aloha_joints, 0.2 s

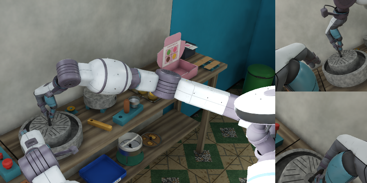R joints 139 5 -71 55 50 -90 57, 1026 69 952, 2 0 -100, 97 -23 2, 0, tips 22 43 153, 25 68 155, 9 55 79. L joints 123 59 -56 89 99 -57 -2, 902 295 971, 22 -37 -90, -79 47 -39, 119, tips 21 14 152, 30 -130 154, 6 -130 154. Torso joints 159. Base. Camera 359 891 1722, 27 -79 -55, -94 -34 2
[2.146, 1.024, -0.973, 1.561, 1.725, -0.989, -0.041, 1.00, 0.021, 0.014, 0.152, 0.030, -0.130, 0.154, 0.006, -0.130, 0.154, 2.428, 0.089, -1.238, 0.957, 0.879, -1.569, 0.997, 0.00, 0.022, 0.043, 0.153, 0.025, 0.068, 0.155, 0.009, 0.055, 0.079, 0.159, 0.000, 0.000, 0.000]

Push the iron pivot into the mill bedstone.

[2.146, 1.023, -0.974, 1.560, 1.725, -0.989, -0.041, 1.00, 0.021, 0.014, 0.152, 0.030, -0.130, 0.154, 0.006, -0.130, 0.154, 2.423, 0.091, -1.238, 0.960, 0.878, -1.567, 0.999, 0.00, 0.024, 0.056, 0.149, 0.027, 0.055, 0.150, 0.009, 0.055, 0.079, 0.159, 0.000, 0.000, 0.000]
